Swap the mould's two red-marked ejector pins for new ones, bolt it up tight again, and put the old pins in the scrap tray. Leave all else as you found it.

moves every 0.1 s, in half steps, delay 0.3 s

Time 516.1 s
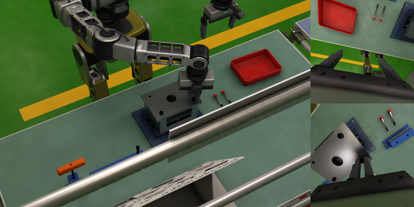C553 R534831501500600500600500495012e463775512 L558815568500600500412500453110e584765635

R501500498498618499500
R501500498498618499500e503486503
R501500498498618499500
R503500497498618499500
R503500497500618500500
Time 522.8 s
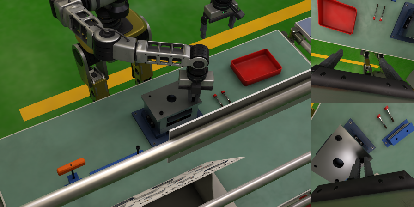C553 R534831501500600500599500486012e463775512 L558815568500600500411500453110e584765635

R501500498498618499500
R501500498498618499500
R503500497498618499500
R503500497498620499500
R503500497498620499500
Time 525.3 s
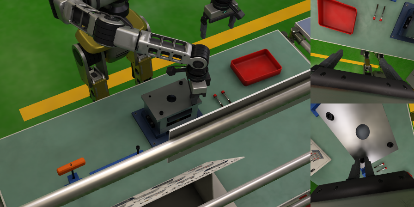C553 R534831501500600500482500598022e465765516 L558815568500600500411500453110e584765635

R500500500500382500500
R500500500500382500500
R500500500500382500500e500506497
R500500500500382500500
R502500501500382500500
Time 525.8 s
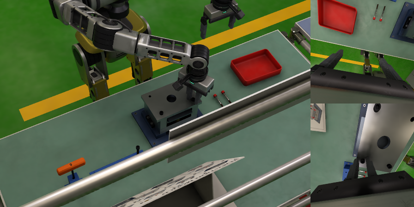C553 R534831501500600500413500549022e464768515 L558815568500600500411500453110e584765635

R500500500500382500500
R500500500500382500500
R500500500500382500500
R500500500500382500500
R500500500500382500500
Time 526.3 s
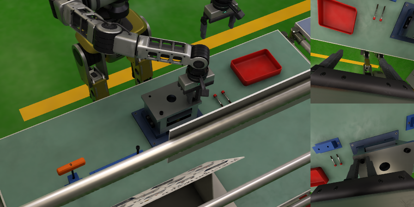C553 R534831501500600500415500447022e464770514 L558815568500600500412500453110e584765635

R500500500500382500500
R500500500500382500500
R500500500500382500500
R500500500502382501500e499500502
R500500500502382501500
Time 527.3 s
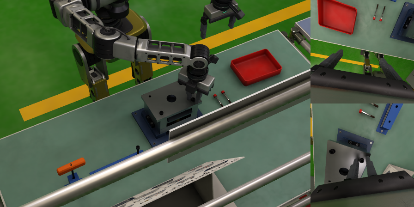C553 R534831501500600500591500460022e463774513 L558815568500600500412500453110e584765635

R500500500502382501500
R500500500500382500500
R500500500500390500500
R500500500500430500500
hold
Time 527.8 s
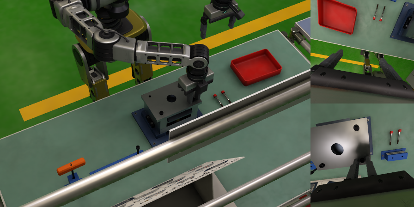C553 R534830501500600500578500562022e463776512 L558815568500600500412500453110e584765635

R500500500500496500500
hold
hold
R500500500500516500478
R500500500500536500500
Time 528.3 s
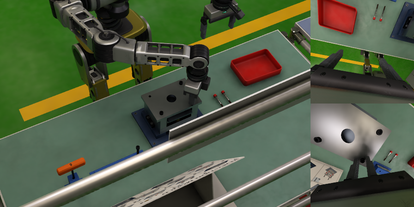C553 R534831501500600500536500593022e463777512 L558815568500600500412500453110e584765635

R500500497499570502500
R500500497499600502500
R500500497499616502500
R500500497498618499500e497488500
R501500498498618499500
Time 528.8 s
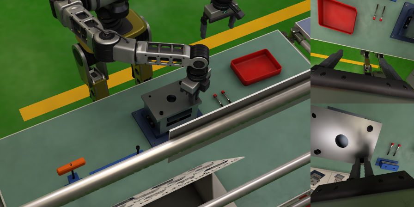C553 R534831501500600500567500574012e463777512 L558815568500600500412500453110e584765635

R501500498498618499500
R501500498500618500500
R501500498500618500500
R501500498498620499500
R501500498498620499500
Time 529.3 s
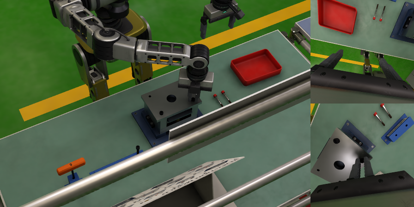C553 R534831501500600500597500476012e463775512 L558815568500600500411500453110e584765635

R501500498498618499500
R501500498498618499500
R503500497500618500500e503488505
R503500497500618500500
R503500497497618500500
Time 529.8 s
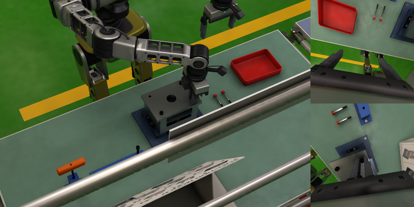C553 R534831501500600500524500403012e463774513 L558815568500600500412500453110e584765635

R503500497497618500500
R503500497498618499500
R501500496498620499500
R501500496498620499500
R501500496497618500500
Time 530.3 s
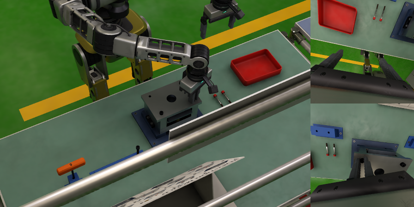C553 R534831502500600500425500433012e463771514 L558815568500600500412500453110e584765635

R501500496499618502500e505486509
R501500496500618500500
R501500496498618499500
R501500496497618500500
R500500497497620500500
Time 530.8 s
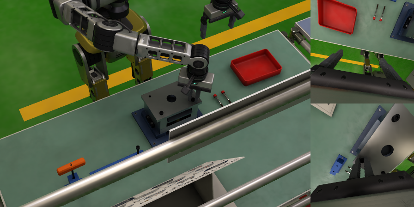C553 R534831502500600500406500535012e464768515 L558815568500600500412500453110e584765635

R500500497498612499500
R500500497500570500500
R500500497500526500500
hold
hold
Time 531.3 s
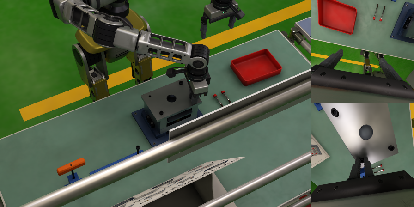C553 R534831502500600500481500598012e464765516 L558815568500600500412500453110e584765635

R500500497500484500510
R500500497500464500500
R500500497500430500500
R500500500500402500500
R500500500500390500500
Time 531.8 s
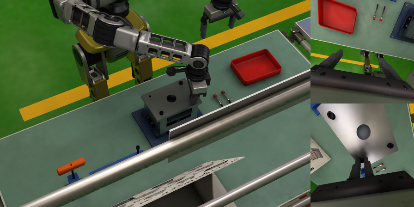C553 R534831501500600500479500598022e465765516 L558815568500600500412500453110e584765635

R500500500500386500500
R500500500500386500500
R500500500500388500500
R500500500500388500500
R500500500500386500500e501504498
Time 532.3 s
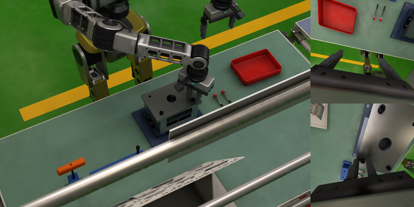C553 R534831501500600500410500543022e464768515 L558815568500600500412500453110e584765635

R500500500500386500500
R502500501500386500500
R499500502500386500500
R500500500500388500500
R500500500500388500500
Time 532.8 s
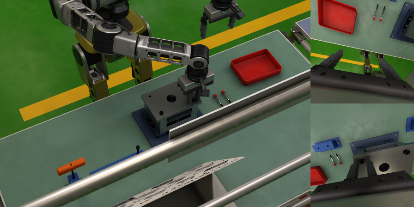C553 R534831501500600500417500444022e463770514 L558815568500600500412500453110e584765635

R502500501500394500500
R500500500500432500500
R500500500500474500500
hold
hold
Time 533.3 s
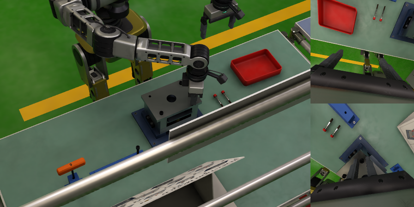C553 R534831501500600500500500400022e463772513 L558815568500600500412500453110e584765635

R500500500500516500478
R500500500500538500500
R500500497500570500500
R500500497500598500500
R500500497500612500500
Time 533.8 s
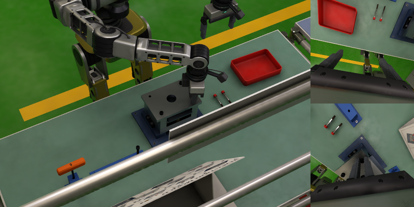C553 R534831501500600500497500400012e463773513 L558815568500600500412500453110e584765635

R500500497499614502500e502486507
R500500497499614502500
R500500497497614500500
R500500497497614500500
R500500497500614500500
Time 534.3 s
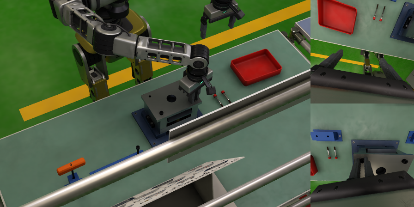C553 R534831501500600500419500441012e463771514 L558815568500600500412500453110e584765635

R500500497500616500500
R500500497500616500500
R501500498497614500500
R501500498497614500500
R501500498500614500500e505484509
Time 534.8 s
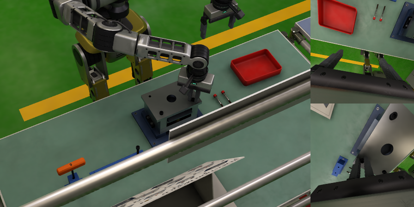C553 R534831501500600501408500540012e464769515 L558815568500600500412500453110e584765635

R501500498501608498510
R503500497498570499500
hold
R500500500500504500500
hold
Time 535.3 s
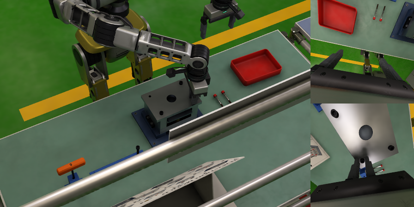C553 R534831501500600500483500599022e465765516 L558815568500600500412500453110e584765635

hold
R497482497
R491462492
R470458473500496500500
R447470454500492500500
R428486436500490500500
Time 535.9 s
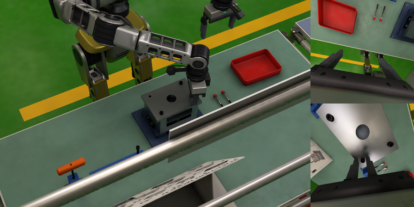C553 R534830501500600500488500599022e464764517 L558815568500600500412500453110e584765635

R421500430500486500500
R418506427502484501500
R418506427502484501503
R416506429500484500500
R418506427500484500500
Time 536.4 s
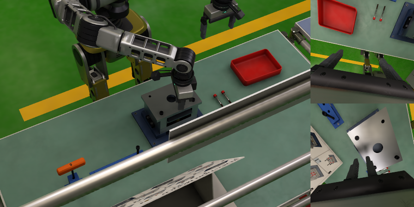C553 R520823488500600500480500598022e451760510 L558815568500600500412500453110e584765635

R418508427500484500500
R422516431499484502500
R436538445499484502500
R456558462500484500500
R477558478500488500500
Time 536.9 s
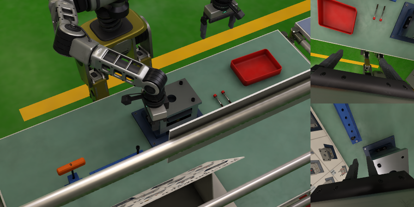C553 R498825469500600500466500594025e435763503 L558815568500600500412500453110e584765635

R492544494500490500500
R500524500
hold
hold
hold
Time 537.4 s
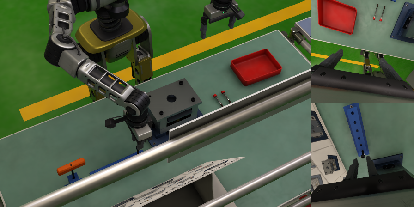C553 R487836460500600500455500589025e429770500 L558815568500600500412500453110e584765635

hold
R500512500
R499524502
R497530503
R499524502
R500514500499500502500
R500506500
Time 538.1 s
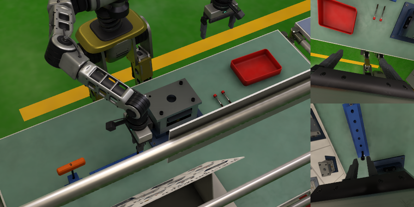C553 R487840460500600500453500588025e429771500 L558815568500600500412500453110e584765635

hold
hold
R498500499500500500475
hold
R500500500
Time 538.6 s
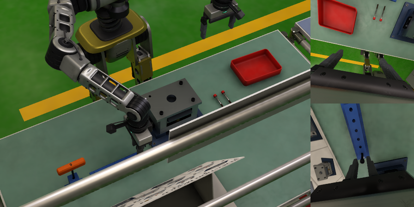C553 R487844460499600499453500588025e429773500 L558815568500600500412500453110e584765635

hold
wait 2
R500492500500480500500
R500484500500456500500
R500476500501428498500e499488502
R500472500503408500500e497490503
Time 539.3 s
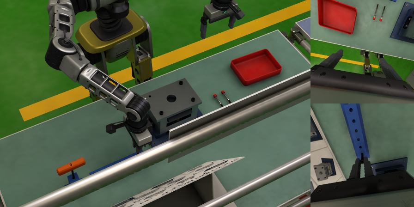C553 R487844460499600499452500588012e429773500 L558815568500600500412500453110e584765635

R500464500500400500500
R500460500500398500500
R500454500500398500500
R500448500500398500500
R500442500500398500500
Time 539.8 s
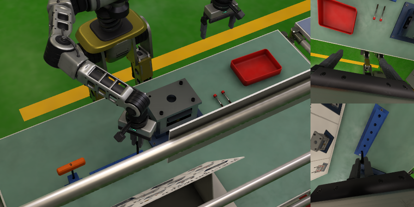C553 R487836460500600500405500532012e428771500 L558815568500600500412500453110e584765635

R500440500500398500500
R502440501502398501500
R502440504502396501500
R504442514500396500500e501476508
R505448525500398500500e495474509
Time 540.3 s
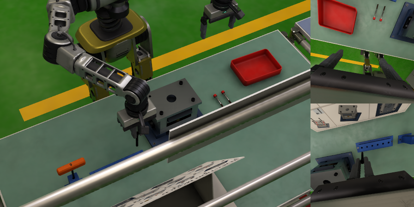C553 R487822460500600500418500443012e427767501 L558815568500600500412500453110e584765635

R508458540500398500500
R508472550502398501500
R508486556502398501500
R510494557503398500500
R511498559501398498500
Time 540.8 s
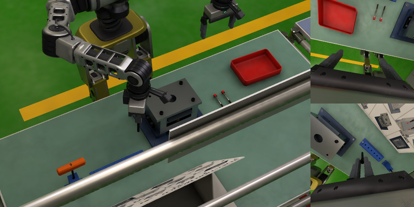C553 R489808467500600499499499400012e427762503 L558815568500600500412500453110e584765635

R510500560500398500500
R510502560502398501500e494498501
R513502560502398501500
R513500560502398501500
R510500560502398501500
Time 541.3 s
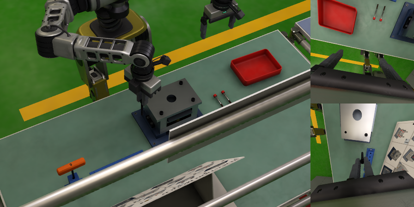C553 R491807482500600499580499440012e423762502 L558815568500600500411500453110e584765635

R510500560503398500500
R511500559503398500500e506502499
R511500553500398500500e507498501
R510500547500398500500
R506506536502398501500
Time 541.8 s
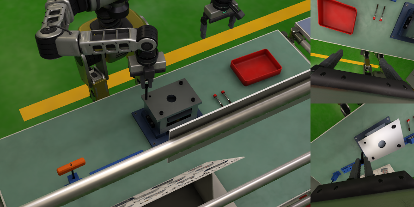C553 R494807498500600500596500530012e423763502 L558815568500600500412500453110e584765635

R504512527502400501500
R503514515500418500500
R501514506500442500500
R500508500500468500500
hold
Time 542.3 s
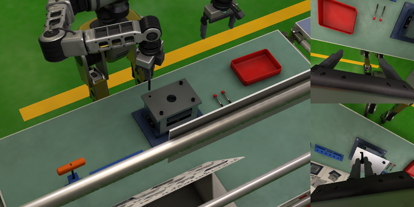C553 R496809509500600500534500594012e426765501 L558815568500600500411500453110e584765635

hold
hold
hold
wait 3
R501504496
R500506490
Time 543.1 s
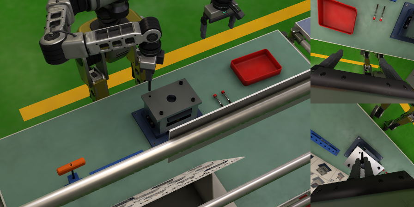C553 R496810509500600500515500599012e426767501 L558815568500600500412500453110e584765635

R502506488
R500506490
R502508491
R501508493
R501508496
R500510497
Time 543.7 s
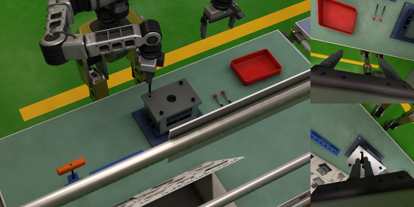C553 R496812507500600500515500599012e426768501 L558815568500600500412500453110e584765635

R501510498
R500510500e497498500
R500510500
R500510500
R500512500
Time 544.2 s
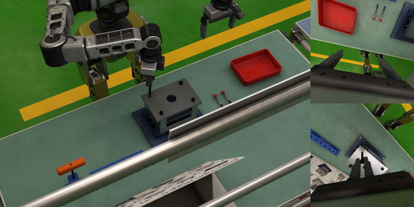C553 R497814506500600500515500599012e426769500 L558815568500600500412500453110e584765635

R500510500
R500510500
R500510500
R500510500
hold
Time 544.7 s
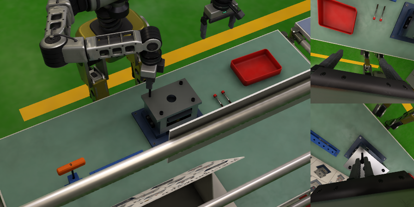C553 R497817506500600500515500599012e425770500 L558815568500600500412500453110e584765635

hold
hold
R500512500
R500524500
R500532500
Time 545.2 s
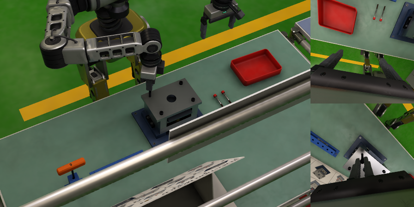C553 R497819506500600500515501599012e425771500 L558815568500600500412500453110e584765635

R501532498
R501534498
R501532498
R500524500
R500516500
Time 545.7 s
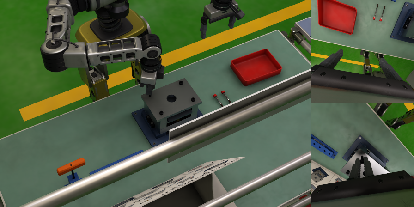C553 R497826506500600500515500599012e425774499 L558815568500600500412500453110e584765635

R500508500
hold
hold
R503504500500514500500
R503504500500536500500
R501504498500570500500e499490502
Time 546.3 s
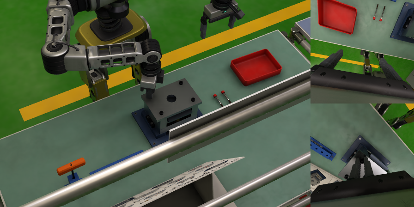C553 R497830506500600500515500599012e425776499 L558815568500600500412500453110e584765635

R501504498500600500500
R501504498500616500500
R501504498498618499500
R501504498498618499500
R501504498500618500500e499490502
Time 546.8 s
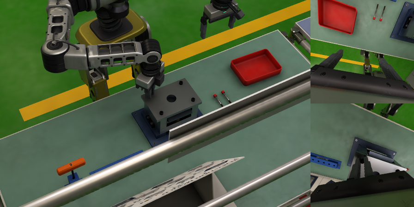C553 R497830506500600500558500581012e425775499 L558815568500600500412500453110e584765635

R501504498500620500500
R501504498500620500500
R501504498500620500500
R500504497500618500500e500486503
R498504499499618502500
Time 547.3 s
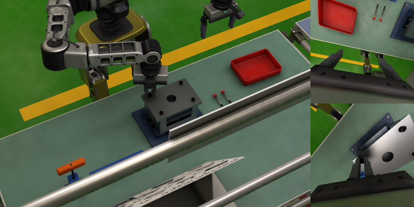C553 R497830506500600500599500488012e425773499 L558815568500600500412500453110e584765635

R498504499499620502500
R498504499499620502500
R498504499499618502500
R498504499499618502500e502486504
R498504499499620502500
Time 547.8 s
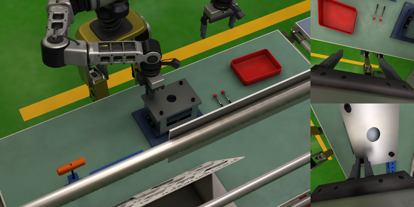C553 R497830506500600500536500407012e425770500 L558815568500600500412500453110e584765635

R500504500499620502500
R500504500499620502500
R500504500500618500500e503482505
R500504500500618500500
R500504500499618502500
